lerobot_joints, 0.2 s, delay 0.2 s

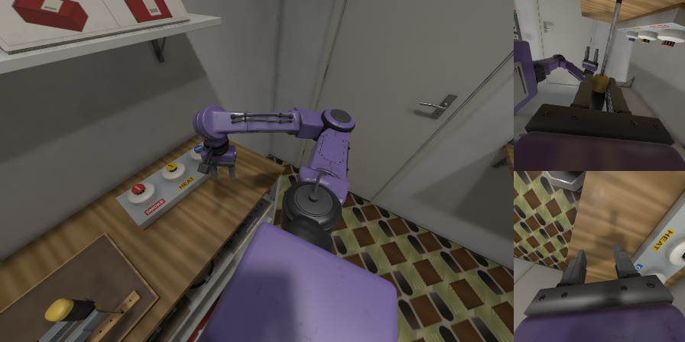R joints 87 93 103 132 -43 -120 146, 360 -349 192, 0 0 -100, 91 41 0, 50. L joints 81 73 74 122 15 -47 -104, 397 79 193, 0 -100 -6, 100 0 0, 28. Torso joints 805. Base. Head -62 49. Camera 87 -69 648, 30 -58 -76, -89 -46 0
{"right_j1.pos": 86.7, "right_j2.pos": 92.9, "right_j3.pos": 102.9, "right_j4.pos": 132.1, "right_j5.pos": -42.7, "right_j6.pos": -119.9, "right_j7.pos": 146.1, "right_grip.pos": 53, "left_j1.pos": 81.0, "left_j2.pos": 73.0, "left_j3.pos": 73.9, "left_j4.pos": 121.6, "left_j5.pos": 15.0, "left_j6.pos": -47.1, "left_j7.pos": -103.9, "left_grip.pos": 30, "t1.pos": 805.0, "forward.pos": 0.0, "left.pos": 0.0, "turn_left.pos": 0.0, "pan.pos": -62.5, "tilt.pos": 49.1}

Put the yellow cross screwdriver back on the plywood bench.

{"right_j1.pos": 86.8, "right_j2.pos": 92.9, "right_j3.pos": 102.9, "right_j4.pos": 132.1, "right_j5.pos": -42.6, "right_j6.pos": -120.0, "right_j7.pos": 146.1, "right_grip.pos": 53, "left_j1.pos": 81.0, "left_j2.pos": 73.1, "left_j3.pos": 73.9, "left_j4.pos": 121.7, "left_j5.pos": 15.0, "left_j6.pos": -47.1, "left_j7.pos": -103.9, "left_grip.pos": 20, "t1.pos": 805.0, "forward.pos": -0.1, "left.pos": 0.0, "turn_left.pos": -14.4, "pan.pos": -62.5, "tilt.pos": 49.1}
